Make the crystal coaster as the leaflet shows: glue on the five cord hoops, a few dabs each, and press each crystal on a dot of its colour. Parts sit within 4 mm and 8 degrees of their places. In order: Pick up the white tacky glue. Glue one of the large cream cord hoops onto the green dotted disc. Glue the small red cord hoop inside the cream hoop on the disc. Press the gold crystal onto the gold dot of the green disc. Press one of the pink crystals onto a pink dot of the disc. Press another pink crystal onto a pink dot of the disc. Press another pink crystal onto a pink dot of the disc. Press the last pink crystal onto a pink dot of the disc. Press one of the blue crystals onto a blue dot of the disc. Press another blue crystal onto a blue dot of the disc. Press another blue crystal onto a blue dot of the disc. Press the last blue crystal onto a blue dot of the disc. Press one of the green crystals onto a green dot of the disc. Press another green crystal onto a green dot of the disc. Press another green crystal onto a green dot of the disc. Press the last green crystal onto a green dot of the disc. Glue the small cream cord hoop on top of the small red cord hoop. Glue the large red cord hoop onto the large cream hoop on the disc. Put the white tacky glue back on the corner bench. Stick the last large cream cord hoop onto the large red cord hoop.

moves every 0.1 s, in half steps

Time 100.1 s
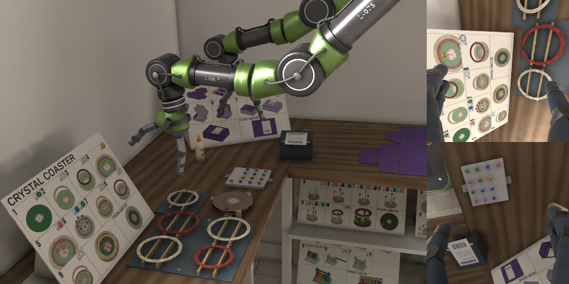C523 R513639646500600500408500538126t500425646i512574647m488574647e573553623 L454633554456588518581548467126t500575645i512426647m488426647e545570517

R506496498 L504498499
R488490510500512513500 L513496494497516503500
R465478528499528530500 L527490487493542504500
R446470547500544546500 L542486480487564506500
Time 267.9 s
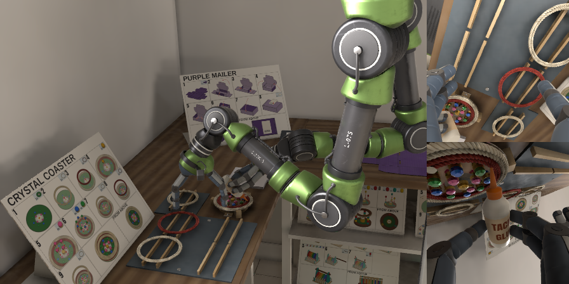C523 R503672580417542465527476407026t500478645i512521647m488522646e639645601 L481665546502600500400502492112t500565646i512436647m488436647e561647503

R503514491
R501508502
hold
hold
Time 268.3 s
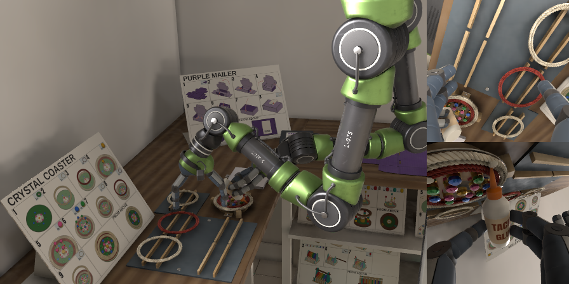C523 R503673580417542464528476407026t500478645i512521647m488522646e639645602 L481665546502600500400502492112t500565646i512436647m488436647e561647503

R499490498
R492484494
R471484488
R455490483
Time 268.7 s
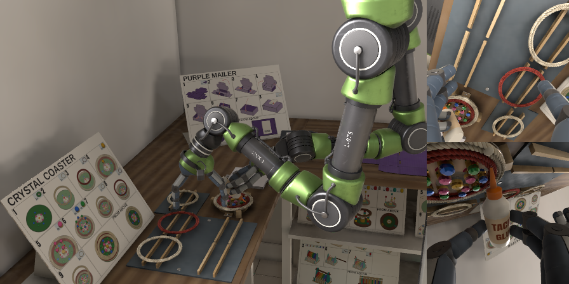C523 R501672580417542464528476407026t500478645i512521647m488522646e637645601 L481665546502600500400502492112t500565646i512436647m488436647e561647503

R462502485
R481512491
R497512497
R504508499
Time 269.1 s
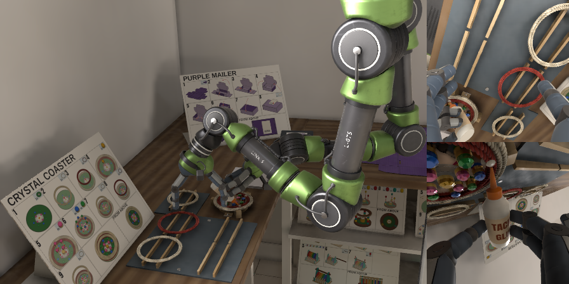C523 R496673578417542464528476407026t500478645i512521647m488522646e632646600 L481665546502600500400502492112t500565646i512436647m488436647e561647503

hold
R500500500
R494492500
R480484498
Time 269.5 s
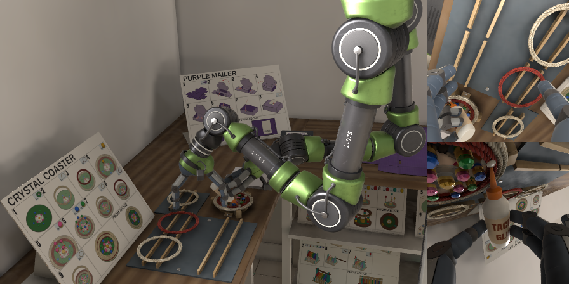C523 R496673578417542464528476407026t500478645i512521647m488522646e632646600 L481665546502600500400502492112t500565646i512436647m488436647e561647503

R443484493
R410490489
R424502491
R461510496502502499500i500492497m500494499
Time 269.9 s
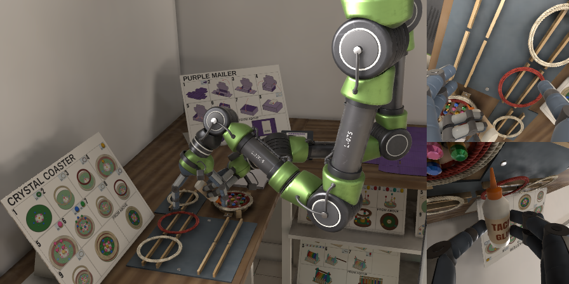C523 R484672576417542464528476407026t500478645i512521647m488522646e621648598 L480665546502600500400502492112t500565646i512436647m488436647e561647503

R496512499
R506508500
hold
R502498499
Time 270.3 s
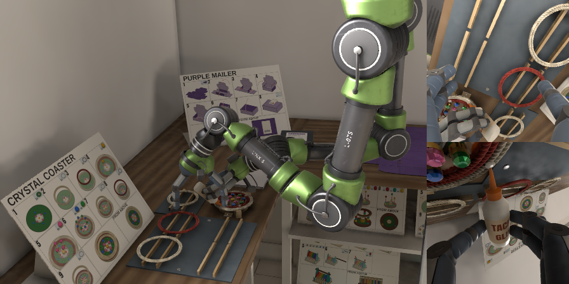C523 R484673577416543465527477407026t500478645i512521646m488522647e620648597 L481665546502600500400502492112t500565646i512436647m488436647e561647503

R499490503
R497482509
R491484530
R485490547
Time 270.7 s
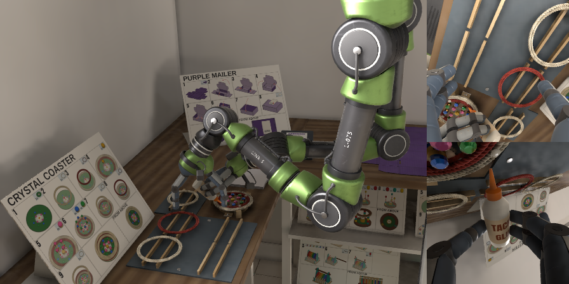C523 R483671579417543465527477407026t500478645i512521646m488522647e619648597 L481665546502600500400502492112t500565646i512436647m488436647e561647503

R487502540
R494512521
R501514504
hold
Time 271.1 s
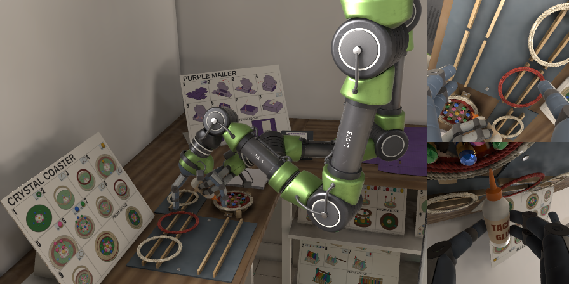C523 R482673583416543465527477407026t500478645i512521646m488522647e619648597 L481665546502600500400502492112t500565646i512436647m488436647e561647503

hold
R503498501
R501490508
R498484521
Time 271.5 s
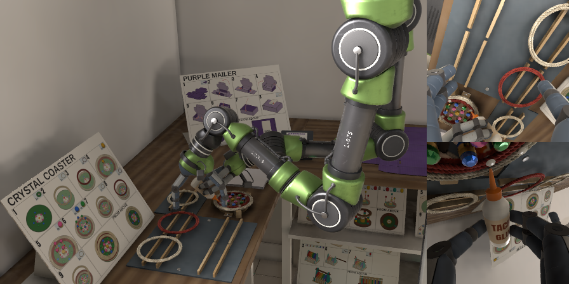C523 R482673584417543465527477407026t500478645i512521646m488522647e619648597 L481665546502600500400502492112t500565646i512436647m488436647e561647503

R493484559
R490490589
R493502578
R498512540
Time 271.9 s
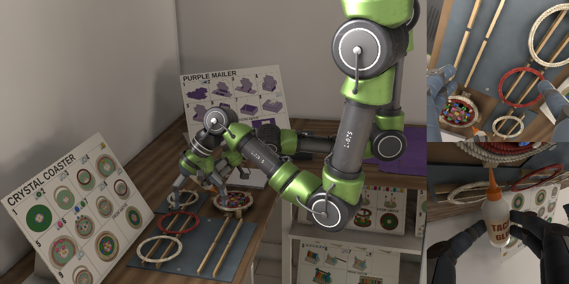C523 R480672596417543465527476407026t500478645i512521646m488522647e618648596 L481665546502600500400502492112t500565646i512436647m488436647e561647503

R502512508
R503508497
hold
hold
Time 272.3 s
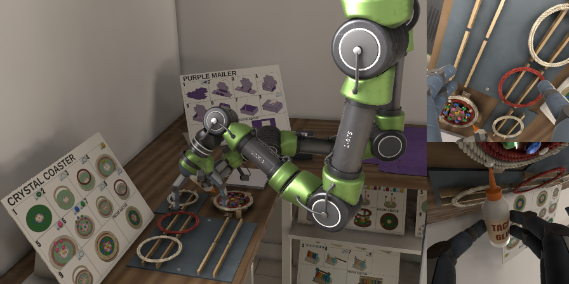C523 R480673596416543465527477407026t500478645i512521646m488522647e618648596 L481665546502600500400502492112t500565646i512436647m488436647e561647503

hold
R504490501
R511482503
R533482511
R549490516
